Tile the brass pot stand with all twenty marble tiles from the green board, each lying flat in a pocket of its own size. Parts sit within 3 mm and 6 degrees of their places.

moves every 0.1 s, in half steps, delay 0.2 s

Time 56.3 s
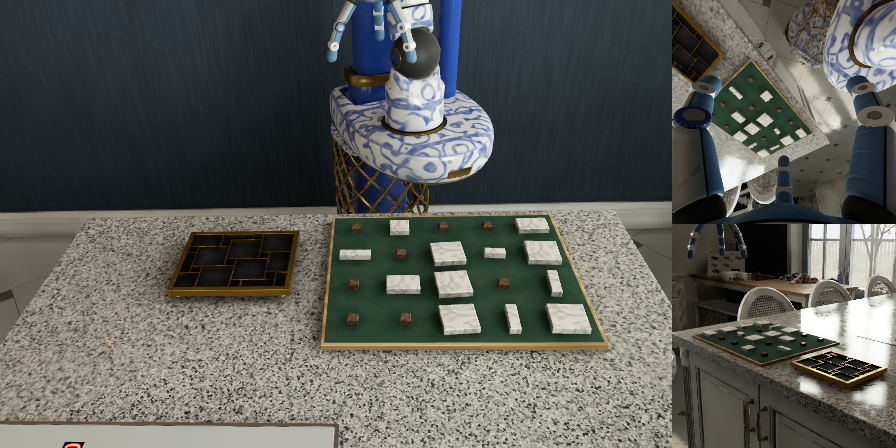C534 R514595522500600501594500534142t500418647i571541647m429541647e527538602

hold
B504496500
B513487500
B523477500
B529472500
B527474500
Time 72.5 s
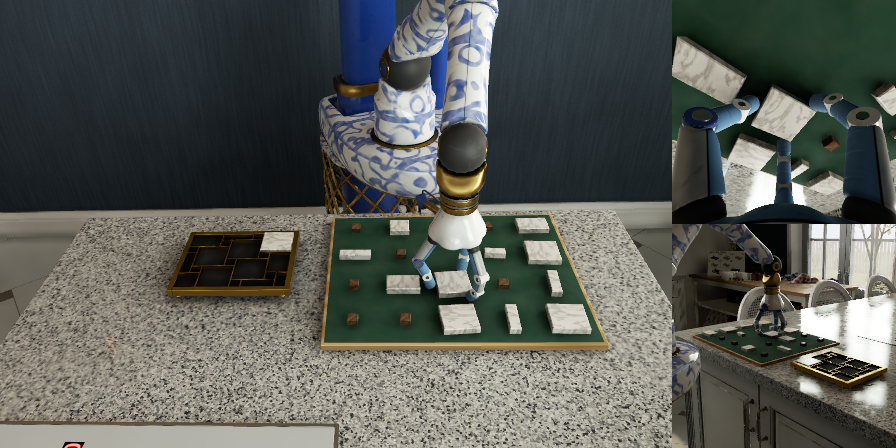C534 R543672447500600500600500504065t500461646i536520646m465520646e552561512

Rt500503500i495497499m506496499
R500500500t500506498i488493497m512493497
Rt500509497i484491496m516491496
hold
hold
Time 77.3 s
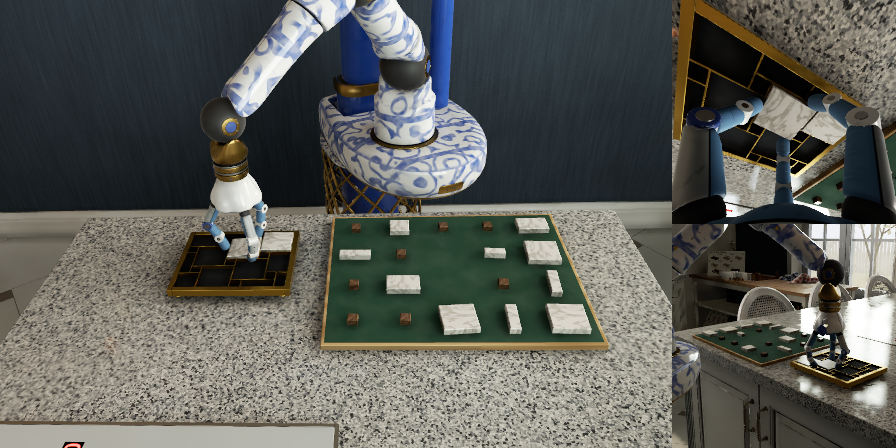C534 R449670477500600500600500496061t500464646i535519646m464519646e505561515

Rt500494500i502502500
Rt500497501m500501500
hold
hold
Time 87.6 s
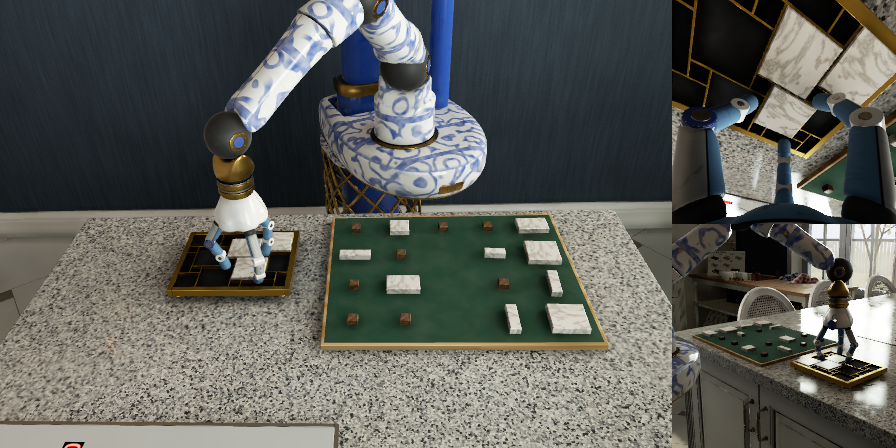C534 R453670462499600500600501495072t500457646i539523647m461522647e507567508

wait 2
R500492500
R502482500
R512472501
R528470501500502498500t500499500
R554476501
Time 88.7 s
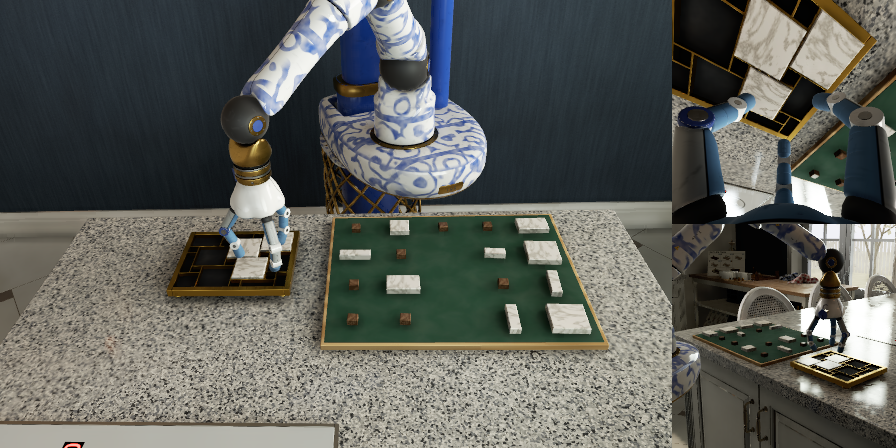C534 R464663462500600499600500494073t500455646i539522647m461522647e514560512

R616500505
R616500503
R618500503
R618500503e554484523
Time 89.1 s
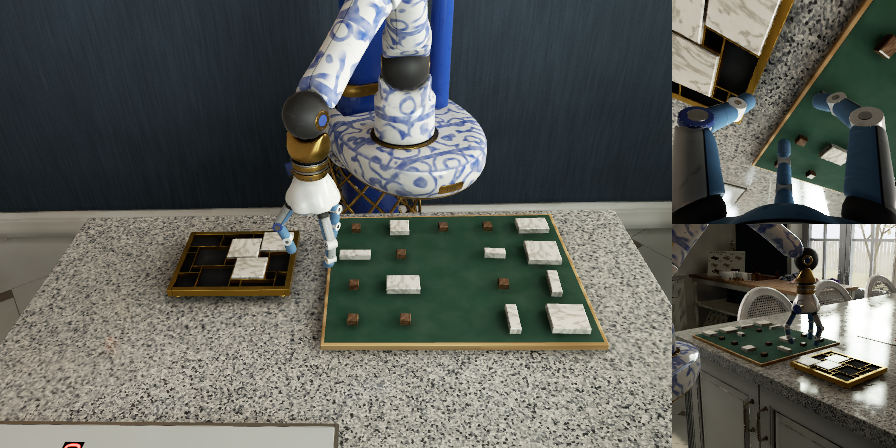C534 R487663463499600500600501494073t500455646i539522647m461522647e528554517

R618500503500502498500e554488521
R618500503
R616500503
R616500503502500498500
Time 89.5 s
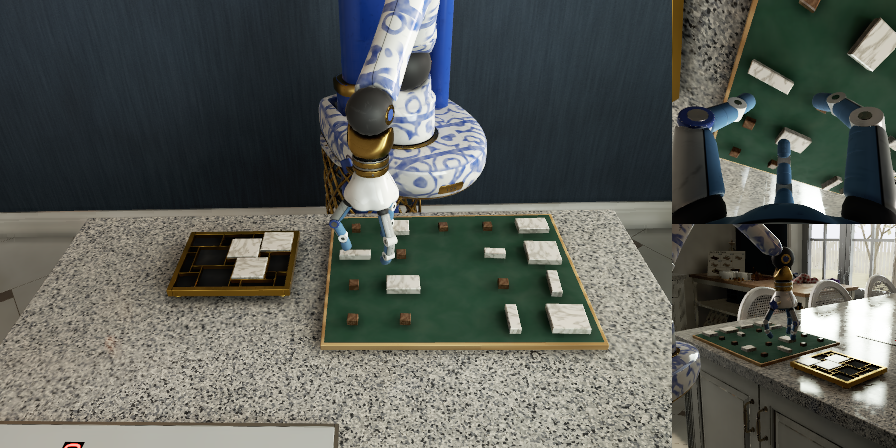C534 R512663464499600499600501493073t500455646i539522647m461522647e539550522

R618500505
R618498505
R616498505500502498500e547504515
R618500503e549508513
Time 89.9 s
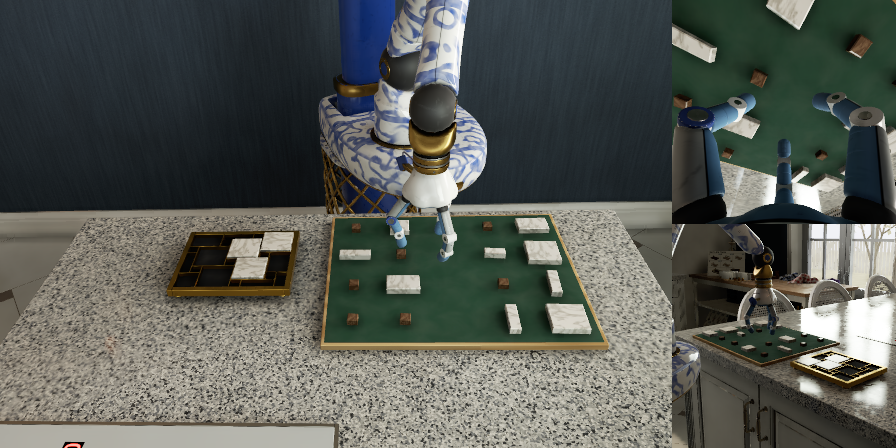C534 R536663465499600500600501492073t500455646i539522647m461522647e549549527

R618500503e547510511
R616500503e545512508
R612500505500500498500e546514506
R598502504500502498500
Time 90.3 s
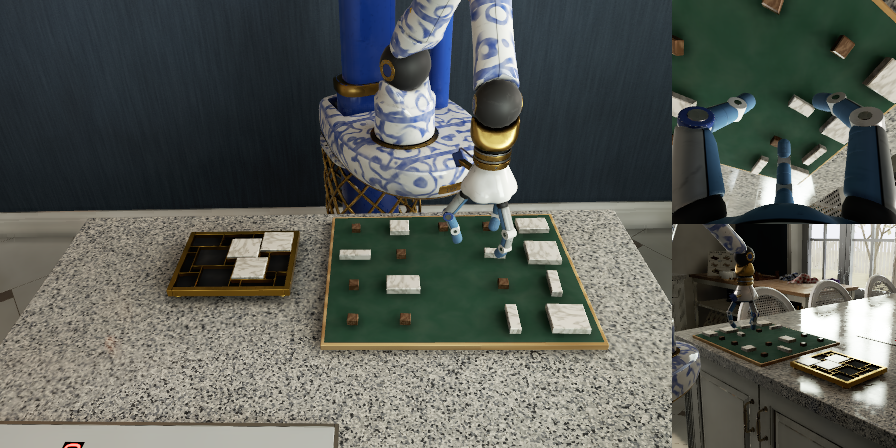C534 R561663466499600500600501491073t500455646i539522647m461522647e559550530

R578504502
R552510501
R532516501
R514514501
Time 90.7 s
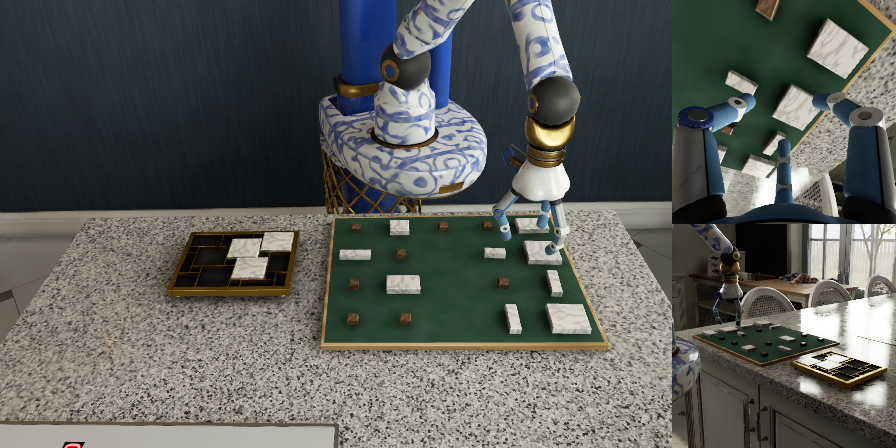C534 R581664467500600500600500490073t500455646i539522647m461522647e567553531

hold
hold
hold
hold
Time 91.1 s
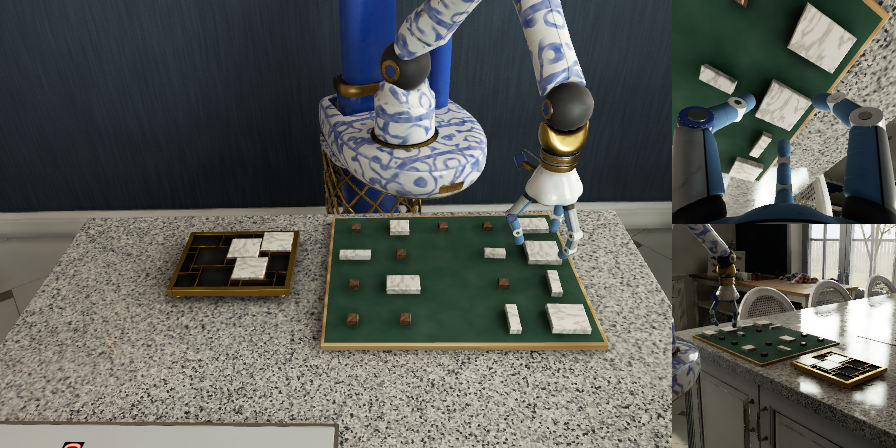C534 R586666467500600500600500490073t500455646i539522647m461522647e570555530

hold
R500506498
R500514498
R500522498
R498522500
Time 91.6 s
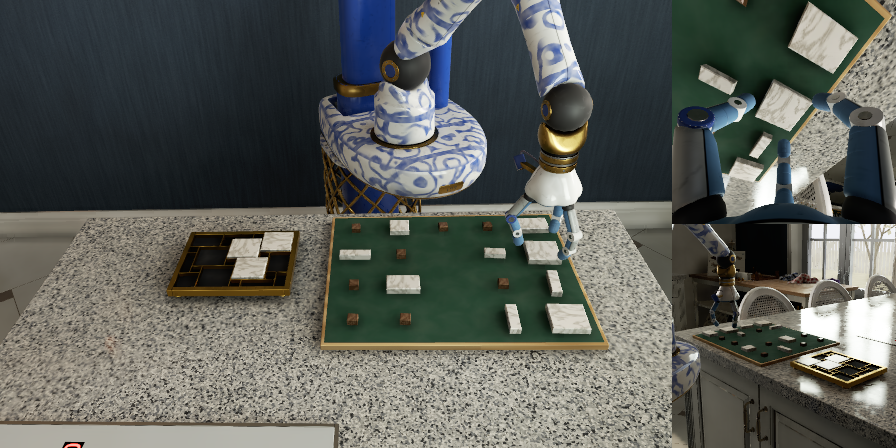C534 R586667467500600500600500491073t500455646i539522647m461522647e570555530

R498518500
R500512500
hold
R500502500
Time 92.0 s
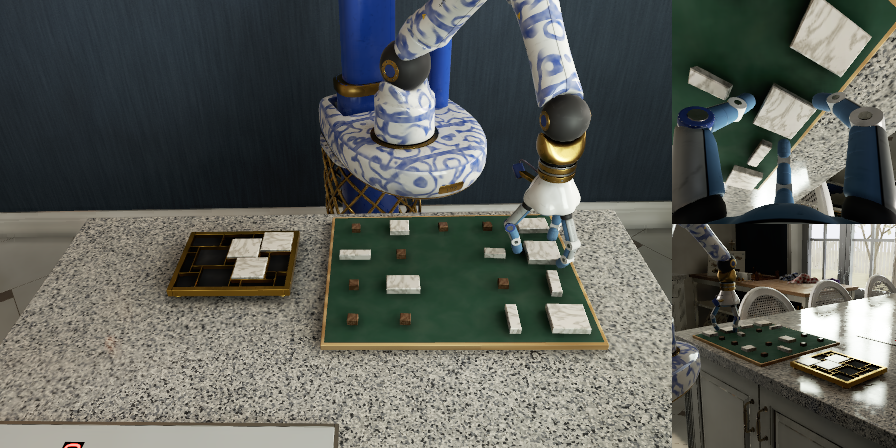C534 R586671466500600500600500491073t500455646i539522647m461522647e570556528

Rt500503500i497499500m503499500
Rt500505500i495498500m504497500
Ri495497500m504497500
Rt500505500i496497500m504497500
Rt500505500i500500499m501500500
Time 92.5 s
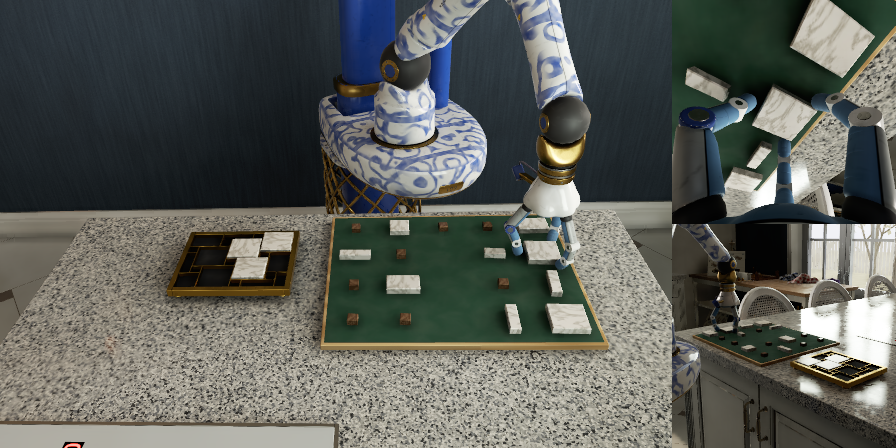C534 R586672466500600500600500491069t500457646i537521647m463521647e571557527

Rt500505500i501501500
Rt500505500
Rt500502500i493496499m506496499
Rt500505498i488493497m512493497
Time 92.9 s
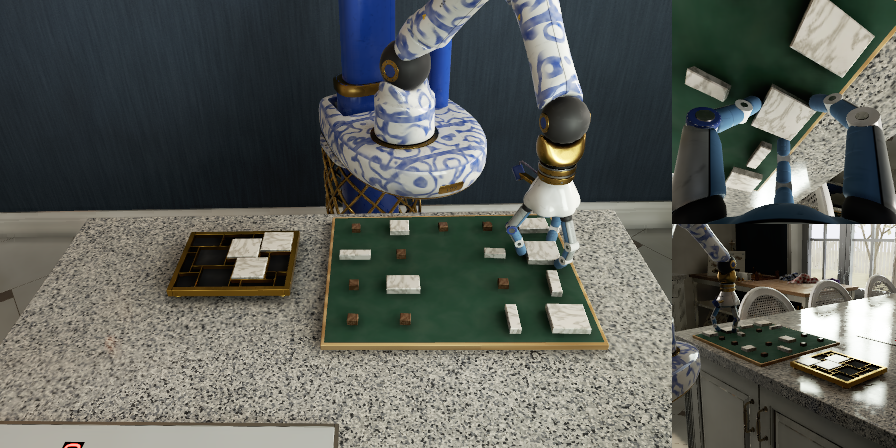C534 R586672466500600500600500491063t500463647i536521647m464520647e571557527

Rt500509497i483490495m517490495
Ri485493496m516492495
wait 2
R500490500
R498482500
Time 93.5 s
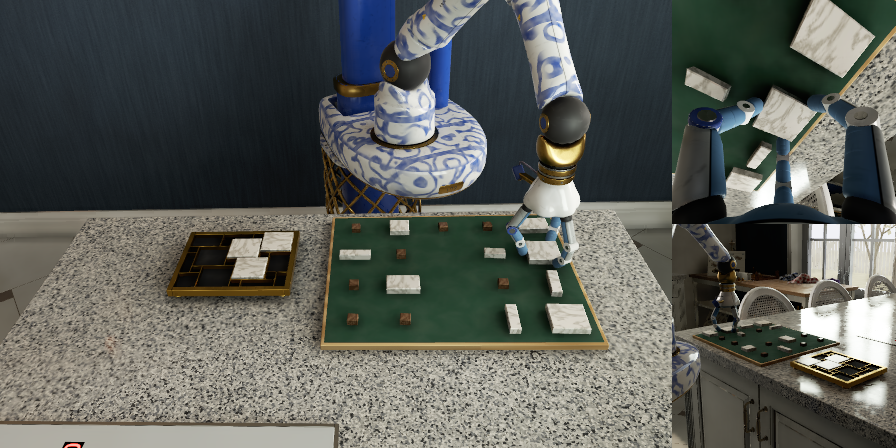C534 R586672466500600500600500491058t500465646i534518646m466518646e571557527

R488472501500504500500
R474468499500510500500
R450468497502518500500
R428472495502526500500i485495496
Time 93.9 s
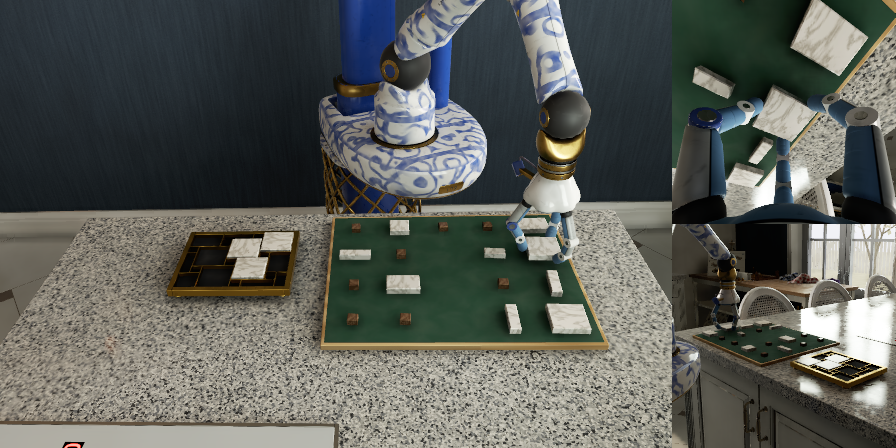C534 R585669466500600500599500490058t500465646i534518646m466518646e569555529

R406482493500530500500
R394492494500530500500e470488497
R390500493500530502500
R390500493500532502500
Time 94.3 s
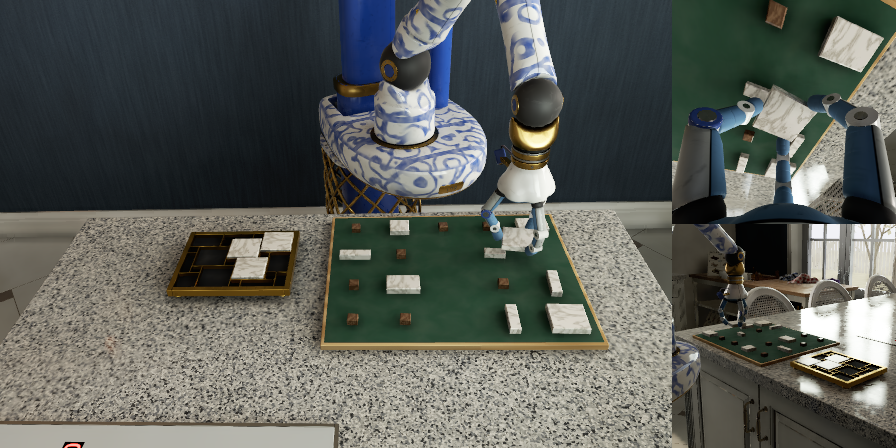C534 R571663465501600500596499473058t500465646i534519646m466518646e563551530

R390498493500532500500
R388500495502530500500
R390500493502530502500
R390500493500530502500
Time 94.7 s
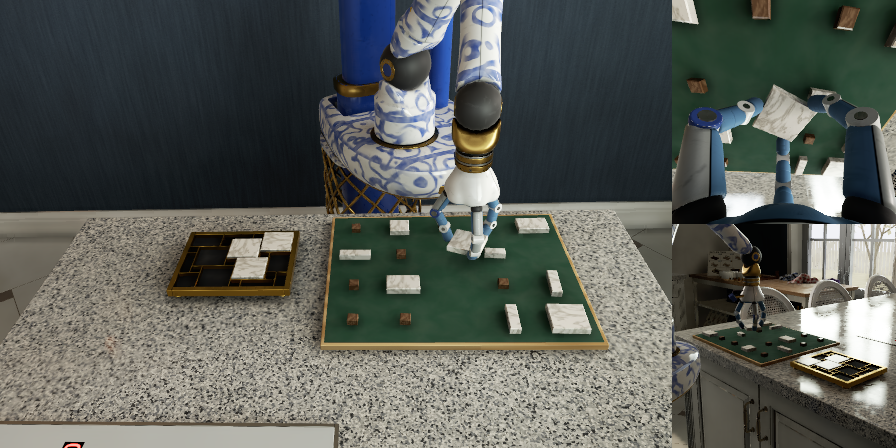C534 R548663464501600500588499452058t500465646i534519646m466518646e556550528

R390498493500530502500e470510475
R388498493500530500500i484495497m515494496e470512473
R390498493500530500500
R390500493500530502500
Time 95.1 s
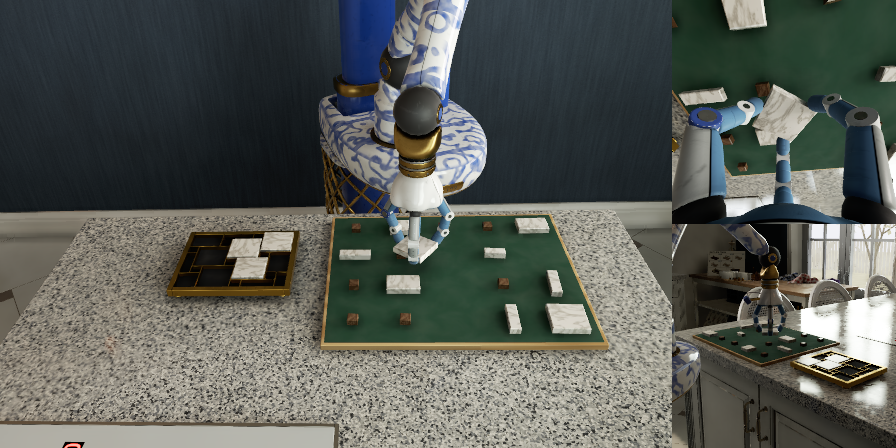C534 R525663463500600500575500434058t500465646i534519646m466518646e549551523

R388500493500530502500
R390500495500532500500
R390498495498532500500
R390498495498530502500
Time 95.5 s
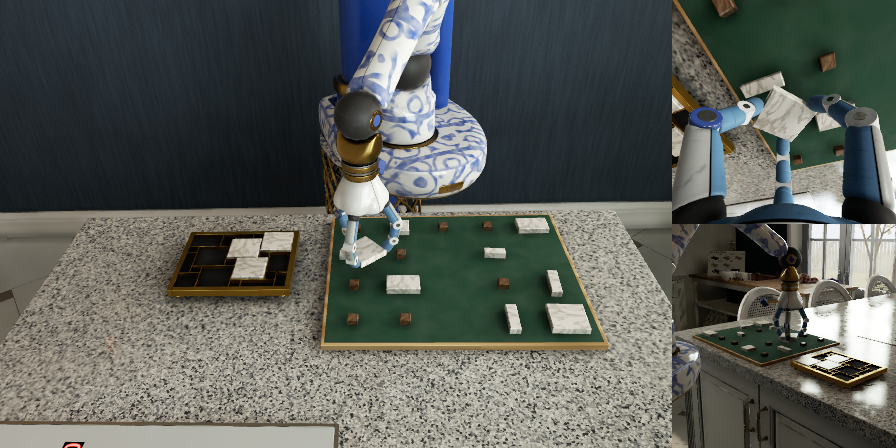C534 R502663461500600501559500419058t500466646i534519647m466518646e541555516

R390498493500530502500e453536465
R390500493500530502500e449540465
R390500493500530502500e441542468
R390498495498530500500e434542473
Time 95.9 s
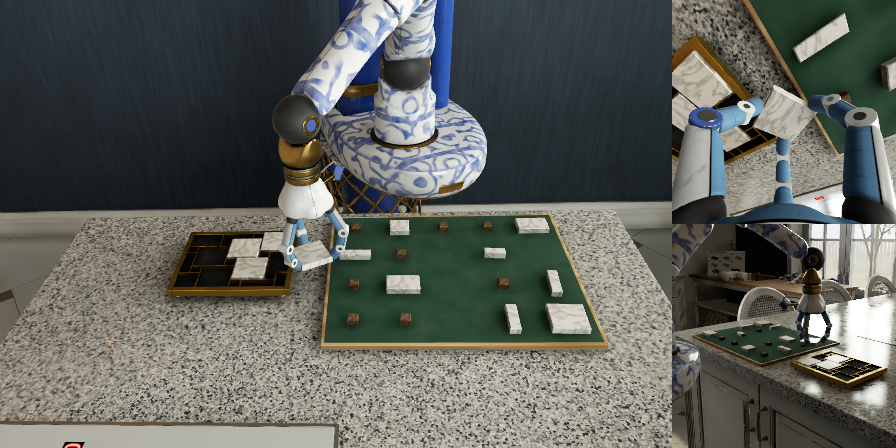C534 R479663460500600501539500408058t500466646i534520647m466518646e530561509

R390498495498530500500
R392500493498530502500
R408502495500530502500
R428502497500530502500
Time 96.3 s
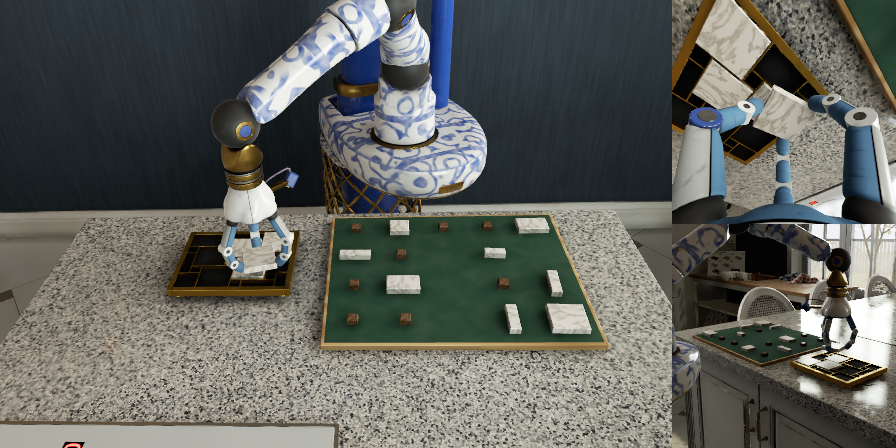C534 R456663458501600501518500402058t500466646i534520647m466518646e516570503

R452508497498522502500
R470516497498514500500
R486518499
R496512500i484495496m516495496
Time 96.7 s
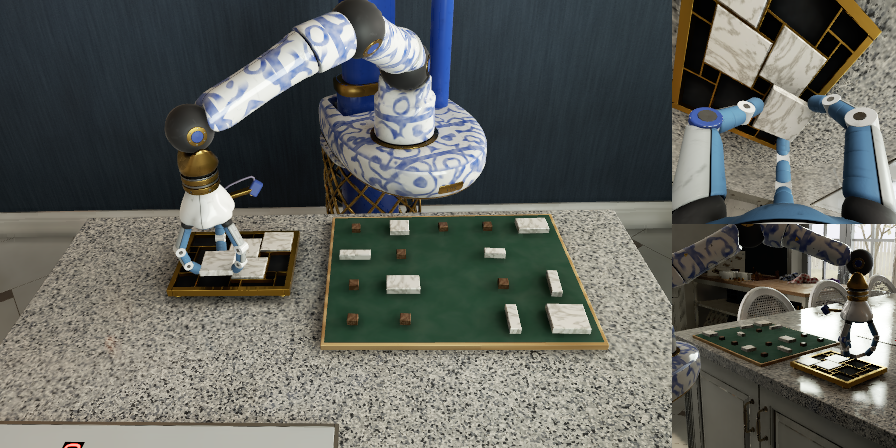C534 R440664457500600501498501400058t500466646i534520647m466518646e505579501

hold
R502500500500500502500
hold
hold
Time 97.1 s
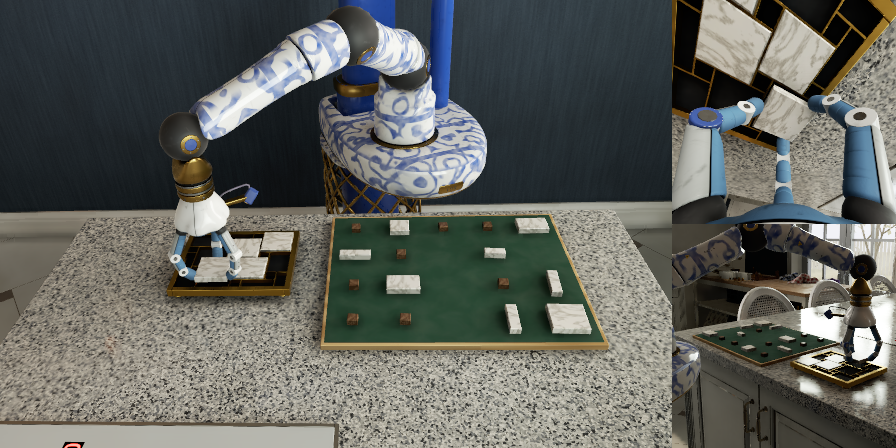C534 R438667457501600500495500400058t500466646i534520647m466518646e503581500

R498504502
R498510502
R500512502
R500510502
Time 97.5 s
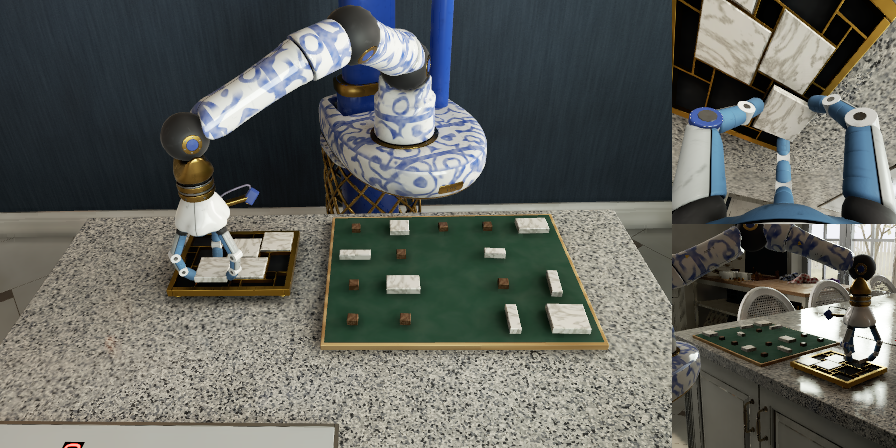C534 R438667457500600500495500400058t500466646i534520647m466518646e503581500

R500506500
R500502500
hold
Rt499507498m516495496
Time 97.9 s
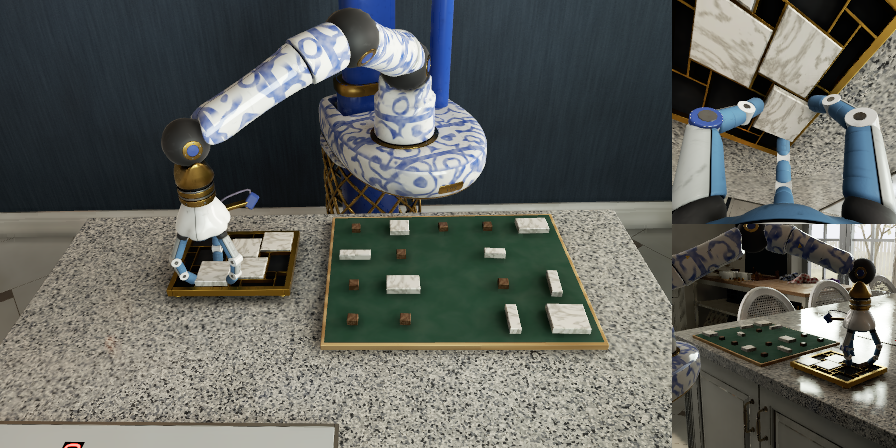C534 R438670458500600500495500400058t500466646i534520647m466518646e503582500

Rt500505499i488496497m512496498
Rt500502499i496499499m504499499
Rt500499500i501500500m499500500
Rt500499500i501501500m499500500
Rt500498500i501501500m499501500
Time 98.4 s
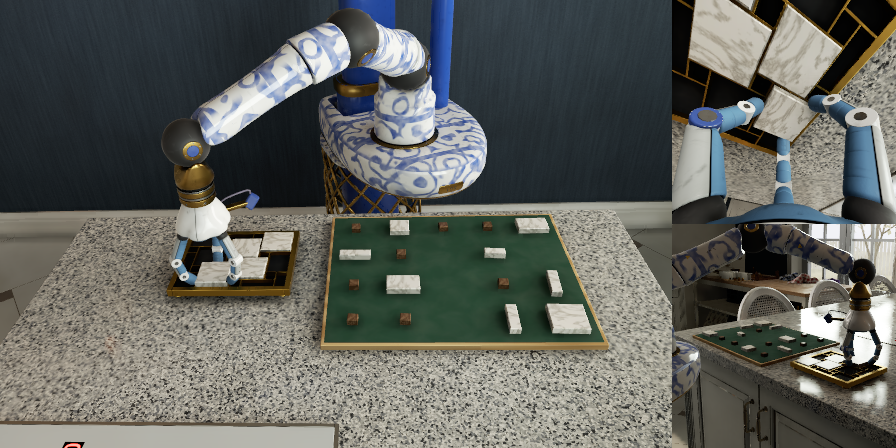C534 R438670457500600500495500400060t500466646i534520647m465519647e503582500

Rt500497500i502501500m499501500
Rt500492501i504502500m496503500
Ri503501500m497503500
Rt500494501
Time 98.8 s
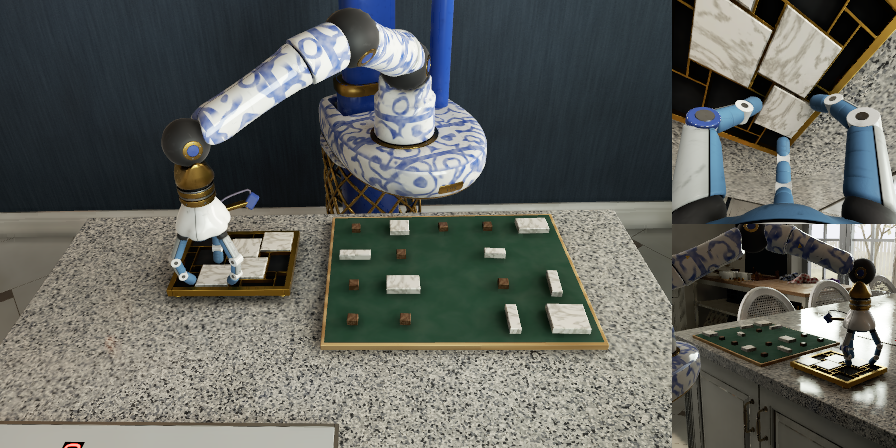C534 R438670457500600500495500400064t500463646i536521647m464520647e503582500

Rt500497500
hold
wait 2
R500492500
R502482500
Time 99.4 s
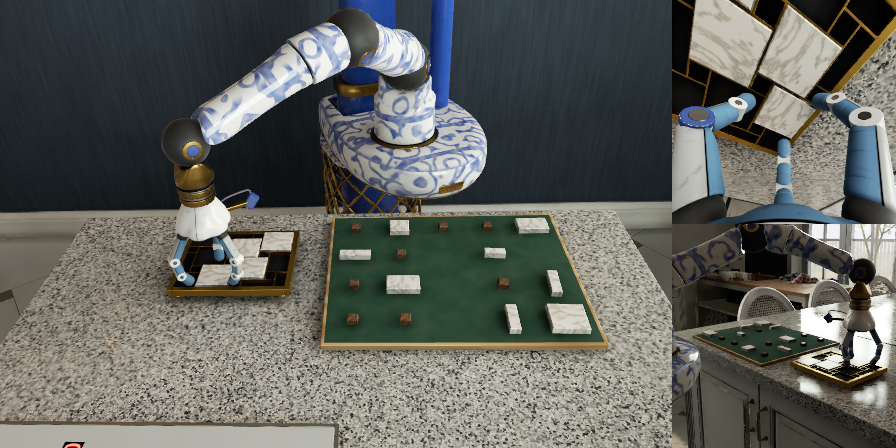C534 R438670457500600500495500400072t500455647i538522647m461522647e503582500

R512472499
R525470494
R547476489
R570484483e557474495
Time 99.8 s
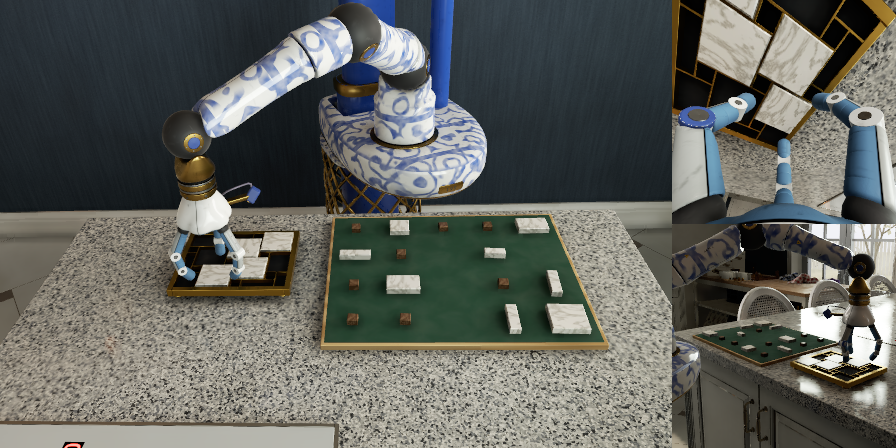C534 R440666457500600500495500400073t500455647i538522647m461522647e504580500

R593492477e569474495
R605498474500502498500e572476499
R607500474e572478503
R609500474
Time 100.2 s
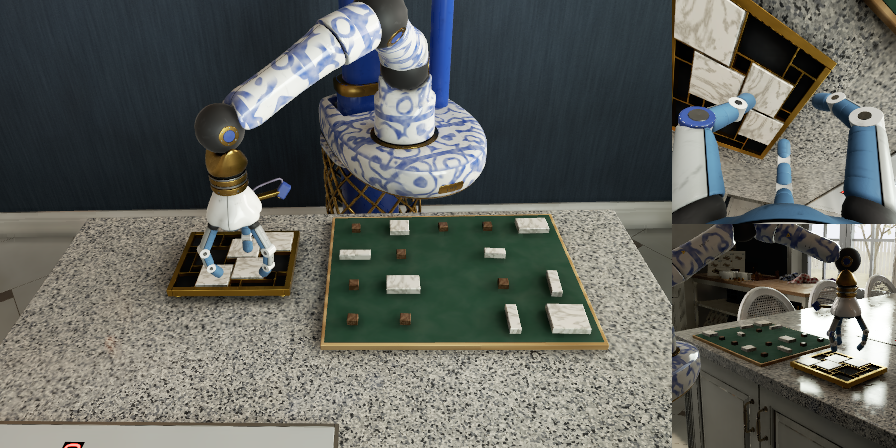C534 R455663453500600500495500400073t500455647i538522647m461522647e515575500

R609500472
R609500472
R607500474
R609498474
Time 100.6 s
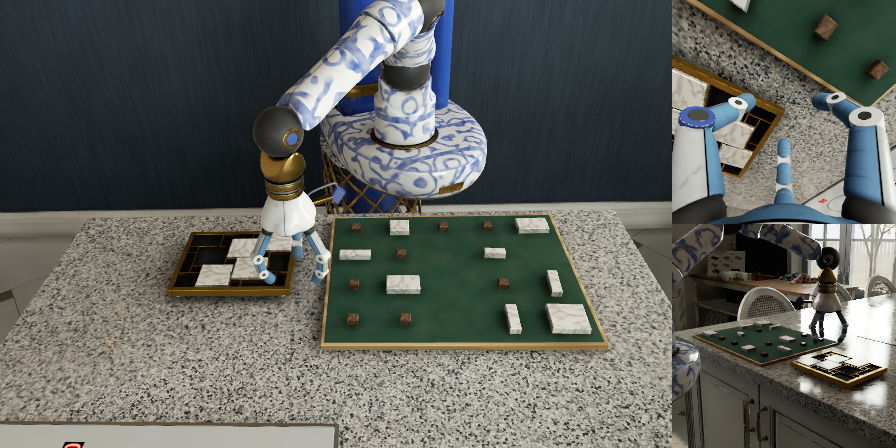C534 R478663448500600500494500400073t500455647i538522647m461522647e530570501

R609498474500502498500e562498508
R609500472
R609502472
R607500474
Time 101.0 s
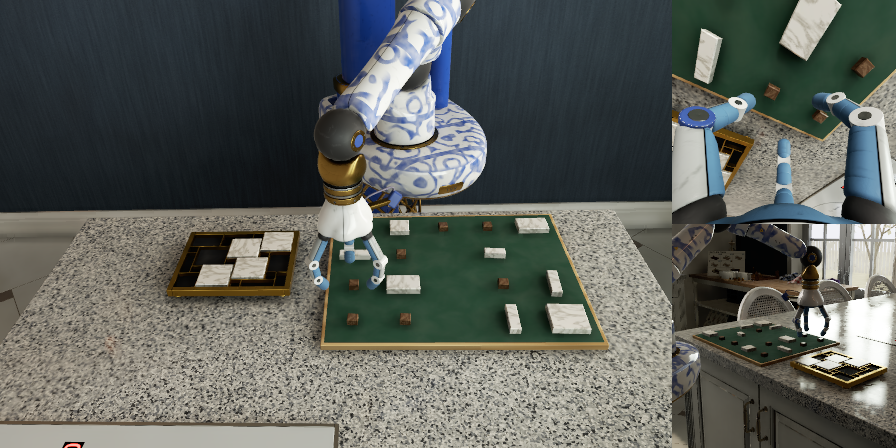C534 R501663443500600500493500400073t500455647i538522647m461522647e542568504

R607498474
R609498474500502500500
R609500474e552516505
R609500474e548520503
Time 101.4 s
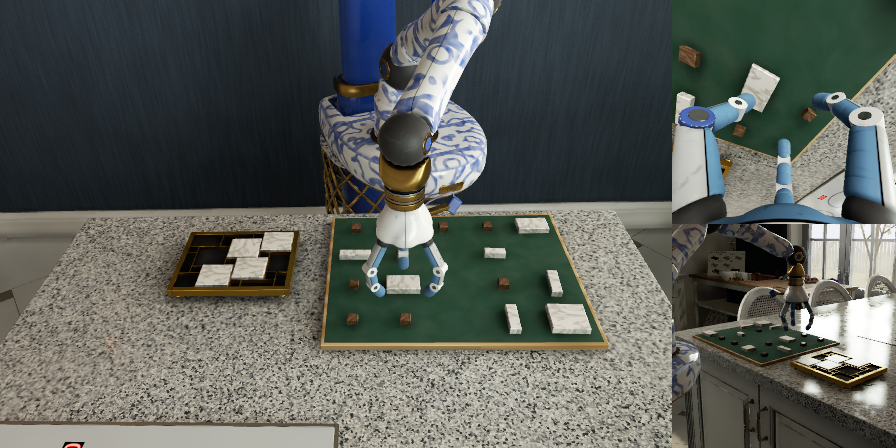C534 R523663437500600500493500400073t500455647i538522647m461522647e553569505

R607500474e544524500
R607500474500500498500
R607500474
R607500474
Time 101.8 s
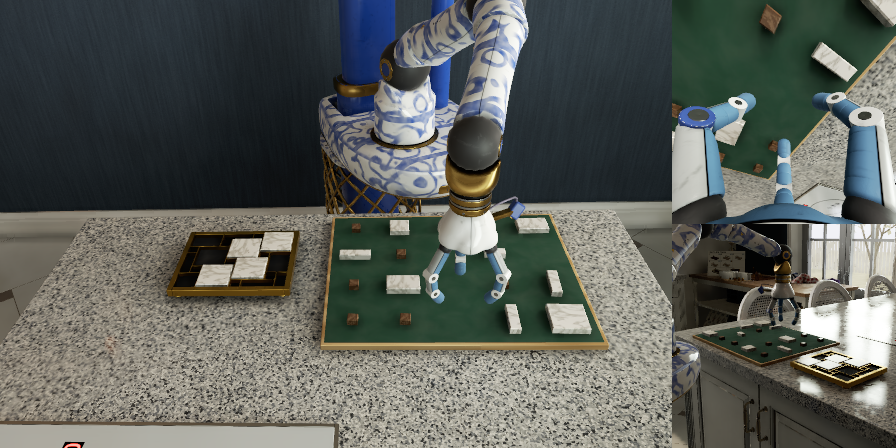C534 R546663432499600500492500400073t500455647i538522647m461522647e564573506

R609500474
R605500476
R590504479500502500500
R570508483
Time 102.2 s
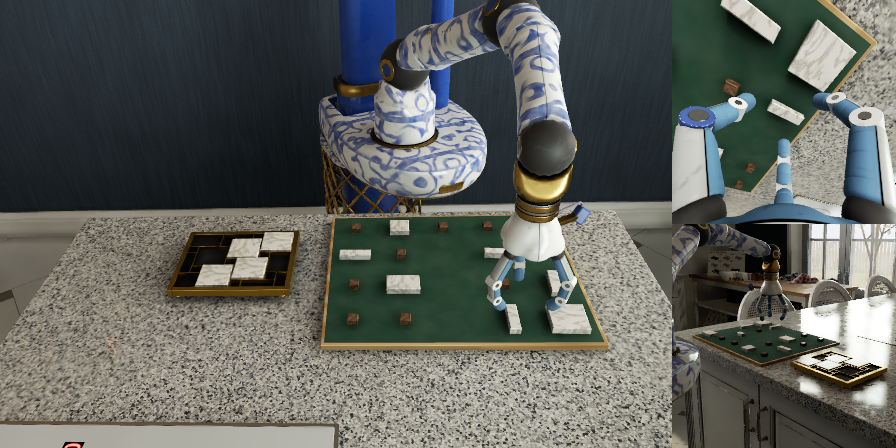C534 R569663426500600500492500400073t500455647i538522647m461522647e570580505

R547516489
R529520493
R513512495498500498500
R502504498
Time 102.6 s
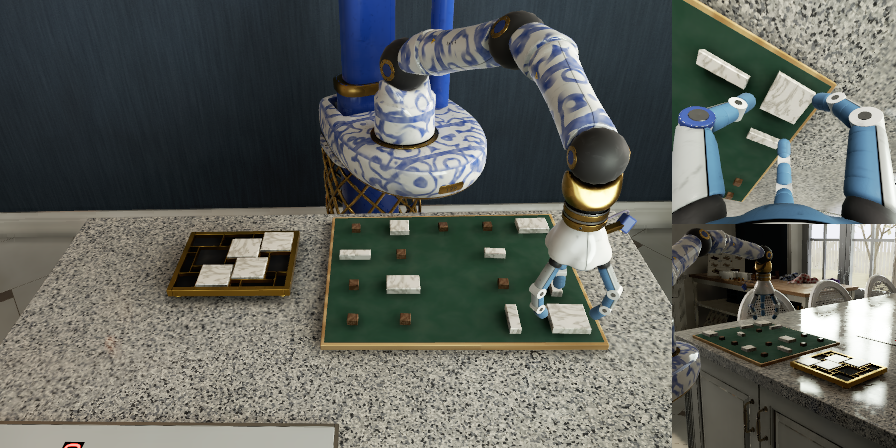C534 R582665423499600500491500400073t500455647i538522647m461522647e574588503

hold
hold
R500508500
R500516500
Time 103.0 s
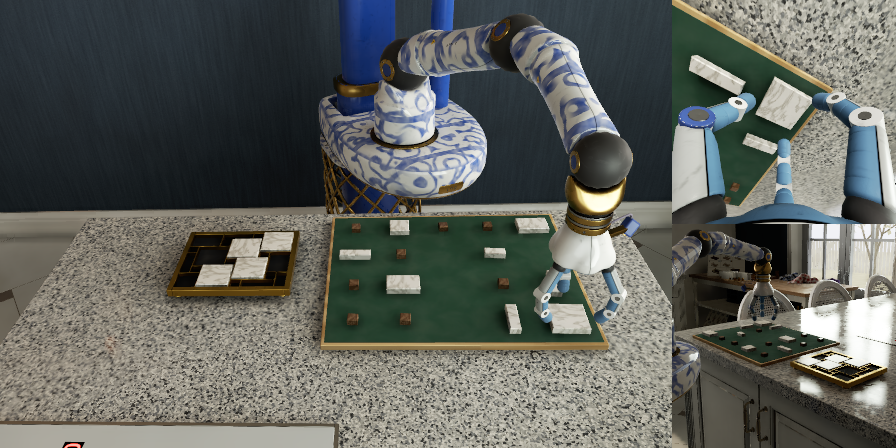C534 R583666423500600500491500400073t500455647i538522647m461522647e574589502

R500520500
R500520500
R500518500
R500514500
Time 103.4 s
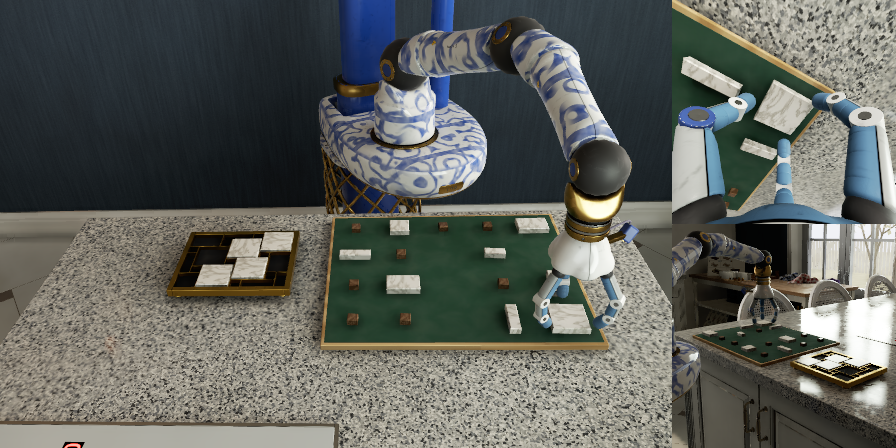C534 R583670423500600500491500400073t500455647i538522647m461522647e574590502

hold
hold
Rt500503500i497499500m503499500
Rt500505500i495497500m504498500
